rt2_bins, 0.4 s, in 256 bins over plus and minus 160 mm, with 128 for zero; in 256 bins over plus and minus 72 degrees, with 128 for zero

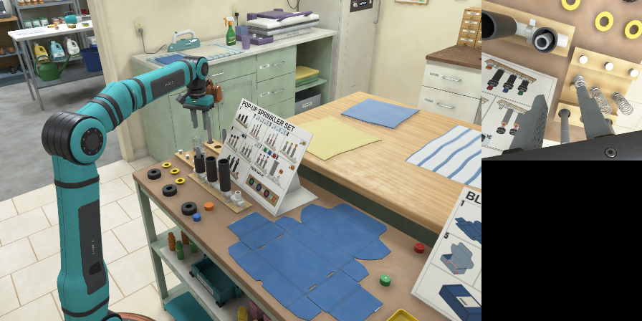R 737 37 202, 0 0 -100, -10 100 0, 35. Base. Camera -327 -784 793, 74 45 -49, 50 -87 -4

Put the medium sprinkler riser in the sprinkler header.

0 196 122 118 128 128 181 174 128 128 128
